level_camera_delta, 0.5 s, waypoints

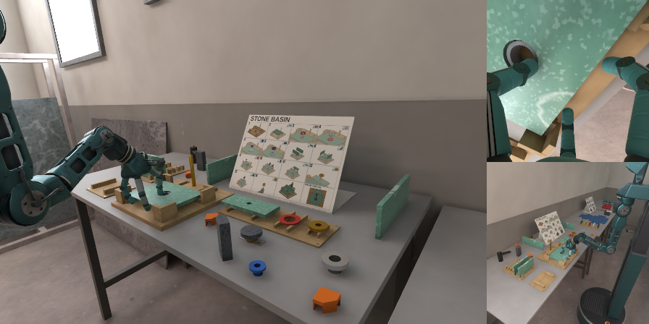R -339 338 863, 11 99 12, -66 16 -74, 90, tips 0 -50 153, 48 28 152, -47 27 152. Base. Camera 383, -2 26 96, 100 7 0

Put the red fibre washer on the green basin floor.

R502499502500500500497t500499500i497498500m502499500
